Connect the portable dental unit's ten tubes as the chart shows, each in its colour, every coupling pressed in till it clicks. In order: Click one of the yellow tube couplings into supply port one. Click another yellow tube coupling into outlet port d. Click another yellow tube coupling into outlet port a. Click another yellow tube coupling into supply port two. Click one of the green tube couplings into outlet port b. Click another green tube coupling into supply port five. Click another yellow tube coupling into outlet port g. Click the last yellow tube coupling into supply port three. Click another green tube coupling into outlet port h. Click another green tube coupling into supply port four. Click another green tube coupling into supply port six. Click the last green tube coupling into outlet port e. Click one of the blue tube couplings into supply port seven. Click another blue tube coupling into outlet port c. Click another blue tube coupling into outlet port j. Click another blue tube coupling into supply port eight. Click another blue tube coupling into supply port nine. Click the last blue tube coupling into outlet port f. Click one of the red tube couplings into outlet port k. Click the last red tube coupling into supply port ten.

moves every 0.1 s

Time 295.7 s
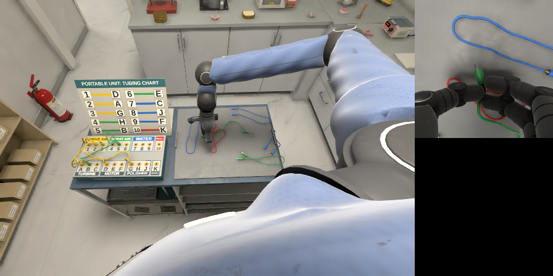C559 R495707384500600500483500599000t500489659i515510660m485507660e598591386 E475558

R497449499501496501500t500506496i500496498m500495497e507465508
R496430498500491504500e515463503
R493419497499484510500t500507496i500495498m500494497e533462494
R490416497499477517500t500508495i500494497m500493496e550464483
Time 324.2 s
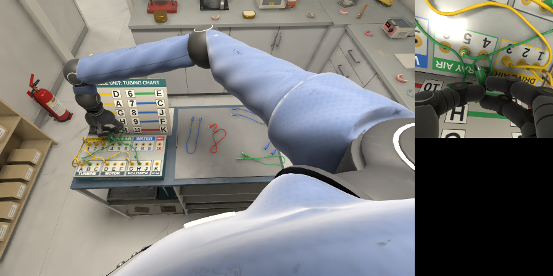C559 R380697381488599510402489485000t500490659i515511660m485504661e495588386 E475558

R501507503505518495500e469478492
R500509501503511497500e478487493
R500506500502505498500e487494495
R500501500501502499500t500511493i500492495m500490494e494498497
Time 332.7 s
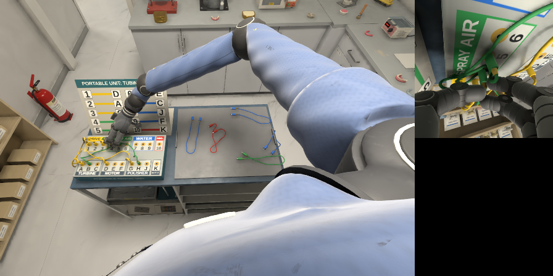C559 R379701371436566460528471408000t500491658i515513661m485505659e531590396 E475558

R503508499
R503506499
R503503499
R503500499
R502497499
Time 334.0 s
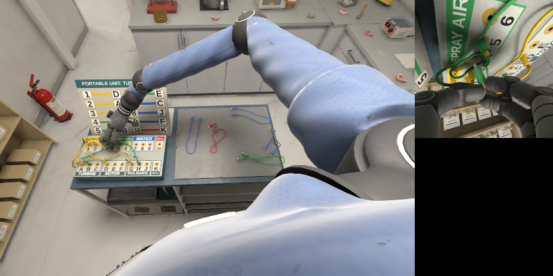C559 R378696369437567460527471408000t500490659i515510660m485504661e531586396 E475558

hold
R499499498
R495500494t500505497i500497498m500495497
R490502489t500505496
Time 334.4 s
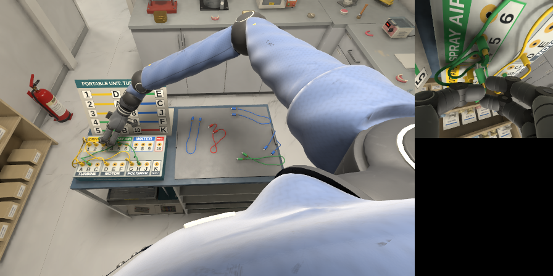C559 R376696368437567460527471408000t500490660i515511660m485505661e530586396 E475558

R489503488t500506496i500496498m500494496
R491503490
R494505494
R498507498
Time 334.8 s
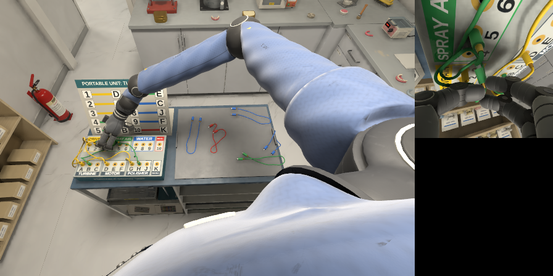C559 R373699365437567460527471408000t500490659i515511660m485504661e526589395 E475558

R503505502
R507502504
R507500504
R504501502
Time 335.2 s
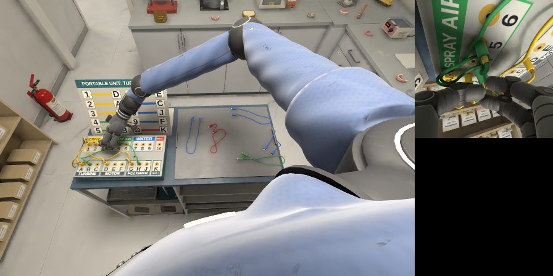C559 R376700367437566460527472408000t500490659i515511660m485504661e528589395 E475558

R501503500
R500505499
R500504499
R501503500t500508495i500494497m500493496
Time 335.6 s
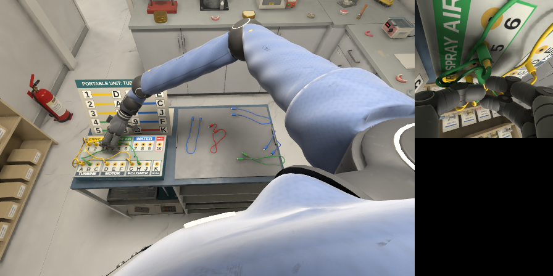C559 R376701367437566460528472408000t500490659i515511660m485505661e528590395 E475558

R503502502t500509494m500492495
R505501503t500510494i500492496m500491495
R506499503t500509494i500493496
R507499504t500510494
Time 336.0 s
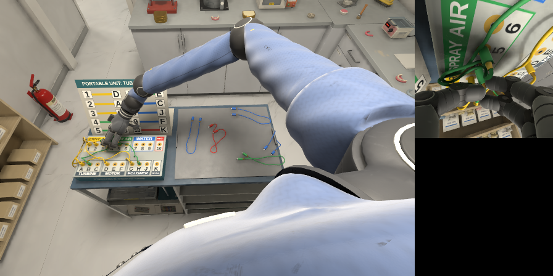C559 R377701368437566460528471408000t500491659i515511660m485505661e529590395 E475558

R507499505t500511493i500491495m500490494
R507500505t500512492m500489494
Ri500490494m500488493
R503501502t500512491
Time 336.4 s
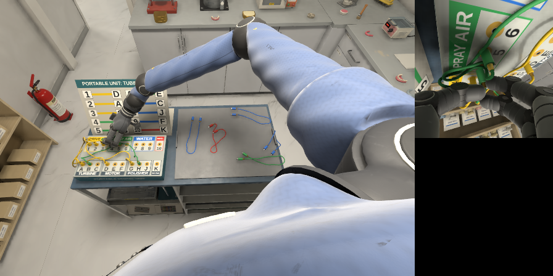C559 R379700370436566460528471408000t500491659i515512661m485505661e531589396 E475558

hold
hold
R503503502
R504505503
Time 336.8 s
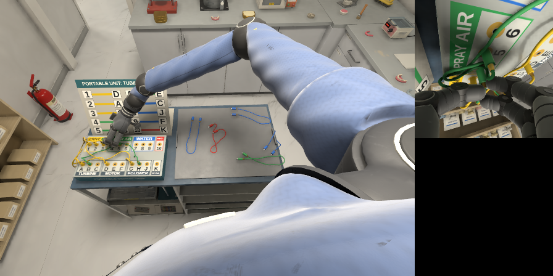C559 R379700370436566460528471408000t500491659i515512660m485505661e531590396 E475558

R504507503
R503509502
R502509500
R502510499
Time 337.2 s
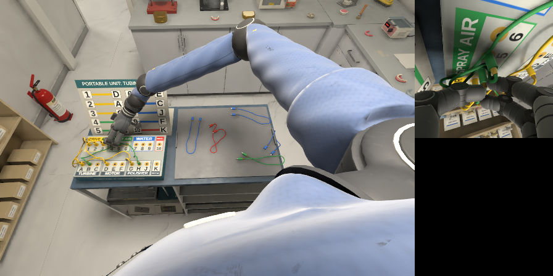C559 R379702371436566460528471408000t500491658i515513661m485505660e531590396 E475558

R502510499
hold
hold
R504509500
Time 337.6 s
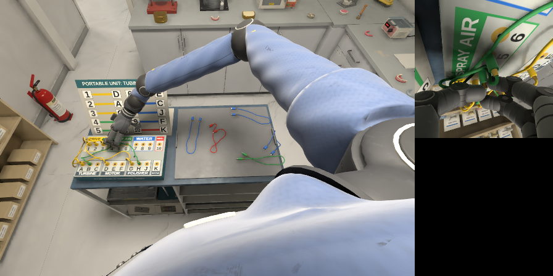C559 R379703371436566460528471408000t500491658i515513661m485505660e530591396 E475558

hold
R506505500
R508504500
R508505500e502498501
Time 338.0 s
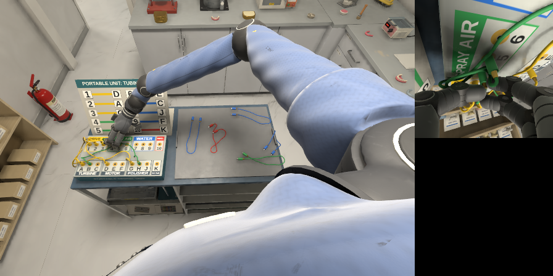C559 R379702371436566460528472408000t500491658i515513661m485505661e531591396 E475558

R507506500
R507507500
R507508500
hold
hold
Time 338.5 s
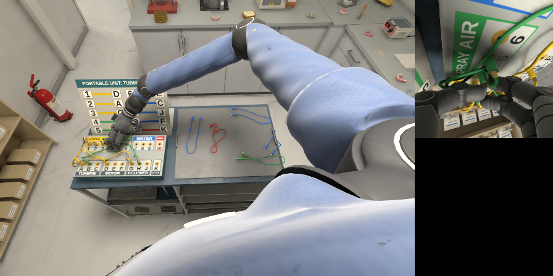C559 R379702371436566460528472408000t500491658i515513661m485505661e531590396 E475558

R507506500
R507504500
R506501500
R506498500
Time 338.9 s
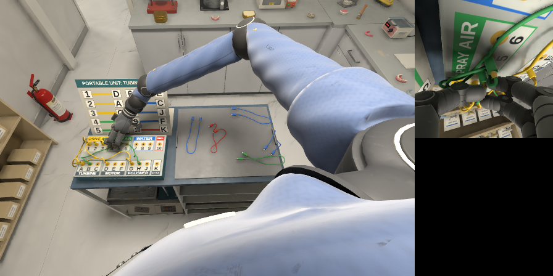C559 R380702371436566460528472408000t500491659i515512661m485505661e532590396 E475558

R505495500t500512492
R504492500i500489493
R501488499
R497484497i500492495
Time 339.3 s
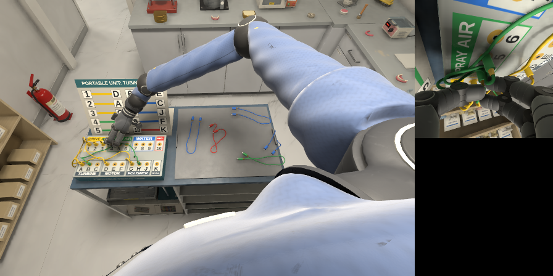C559 R380700370436566460527471408000t500491660i515509660m485504662e533589396 E475558

R495481497t500513491i500492495m500489492
R495484496501500499500i500491495
Rt500510494i500493497m500491494
R497498498t500507495i500496498m500494495
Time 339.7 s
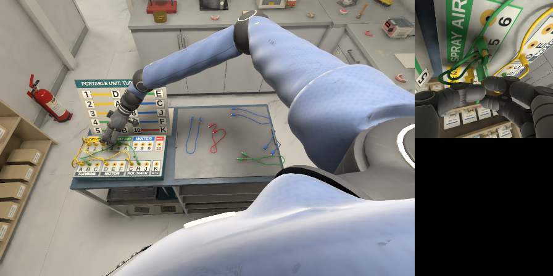C559 R378695369437567461527472408000t500491660i515510660m485504662e531586397 E475558

hold
Rt500506496i500497498m500495496
Rt500505497i500498499m500495497
hold
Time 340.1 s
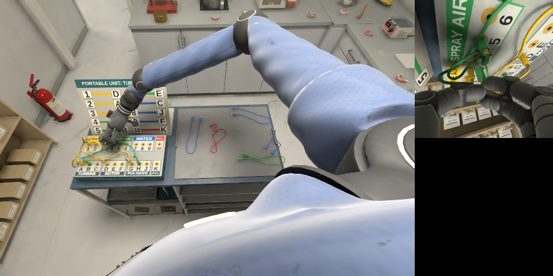C559 R378695369437567461527472408000t500491660i515510660m485505662e531586396 E475558

R502493497502499499500
R505487495505498498500
R504488492511494495500
R502494489519490491500i500496498m500494496e467461503
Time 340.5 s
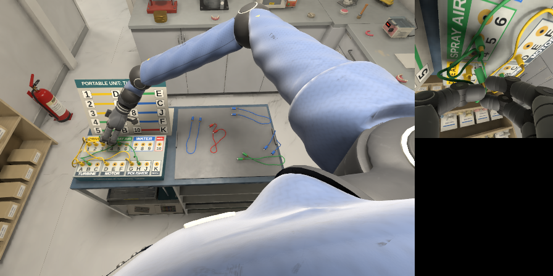C559 R380691367441572464530479407000t500491660i515511660m485505662e529579398 E475558

R498499487523488488500t500506496e449454499
R497503487524486486500i500495498m500493496
R497505487525484484500t500507496
R497504488524483483500i500495497m500493495e428465480
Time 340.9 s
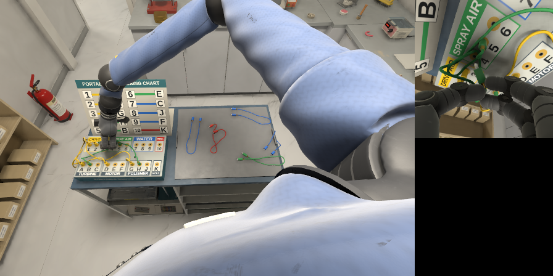C559 R380694363462591483548504413000t500491659i515511660m485505662e506561395 E475558

R497505489523482481500t500508495i500494497m500492495e430486474
R498507489522482480500e436507471
R497506490519483480500t500509495e437512467
R497509490516485481500t500509494i500493496m500491494e434507462
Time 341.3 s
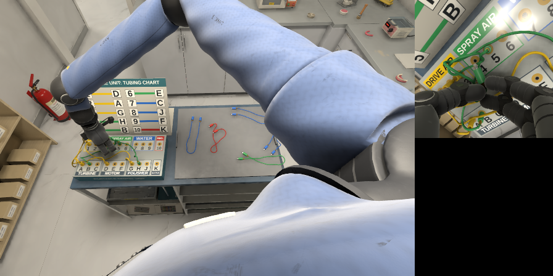C559 R380696360489599506572512432000t500491659i515510660m485505662e480558385 E475558

R496508493513488485500t500510494e443500464
R498511494509492489500m500490494
R500508497505496494500t500511493i500492496
R500503498
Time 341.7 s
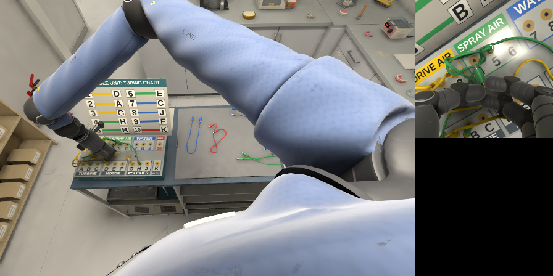C559 R380701358503598518582508444000t500491659i515510660m485505662e464559374 E475558

hold
Rt500507495i500495497m500493495
Rt500507496m500493496
hold
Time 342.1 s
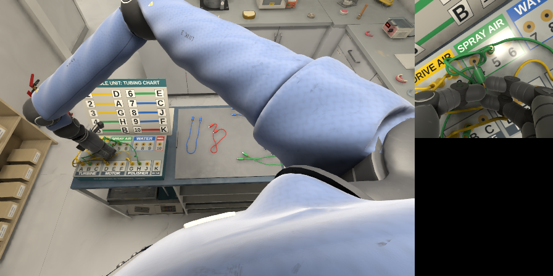C559 R380701358503598519582508444000t500491659i515510660m485505662e463559373 E475558

R500502496
R502511491
R503516488
R502513492
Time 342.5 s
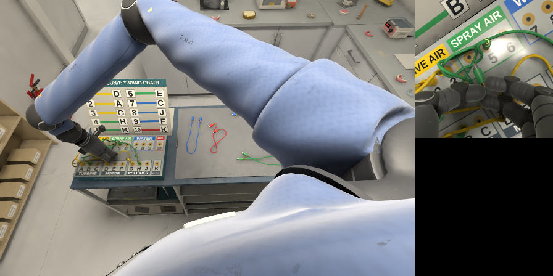C559 R381705355503598519582508443000t500491660i515510660m485505662e462562372 E475558

R500508497
R500504499
R500502501
R501502504t500508495i500494497m500492495
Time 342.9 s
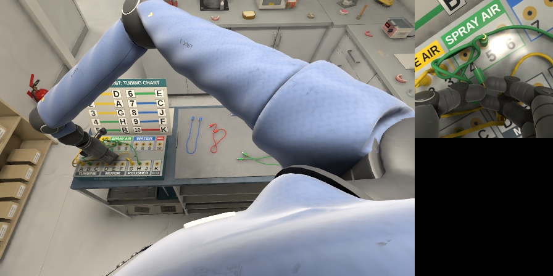C559 R381708355503598519582508444000t500491659i515510660m485505661e462564372 E475558

R503501509t500510494i500493496m500491495
R505501514t500511493i500492496m500490494
R506501516t500512492i500491495m500489493
R507500516t500513491i500490494m500488492
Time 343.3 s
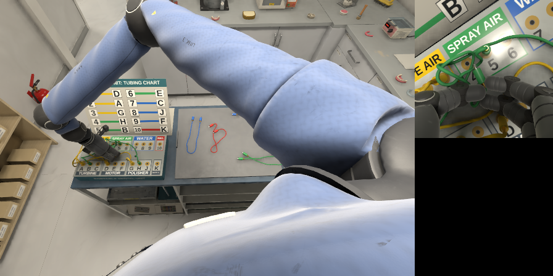C559 R382708359503598519582508444000t500491659i515510660m485505661e465564374 E475558

R507500516m500488493
R506501514
R504500508
R500499499
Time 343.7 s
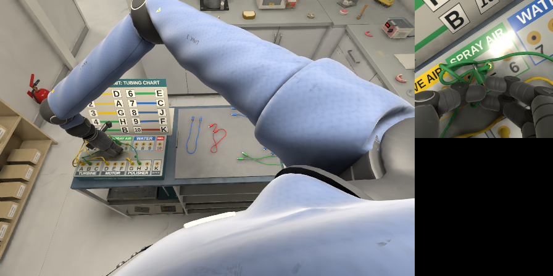C559 R384708364503598519582508444000t500491659i515510660m485505661e467563376 E475558

R497497493
R496493490
R497491490t500510493i500492495m500490494
R498493493t500507496i500495497m500493496
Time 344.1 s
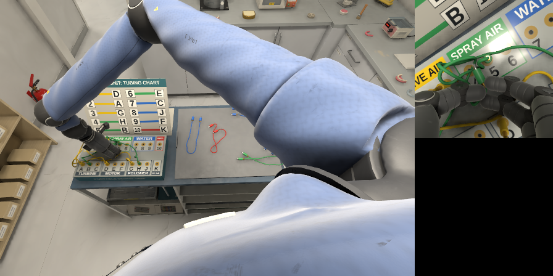C559 R383706360503598519582508443000t500491659i515510660m485505661e466562375 E475558

hold
R500499499i500496497
Rt500507496
hold
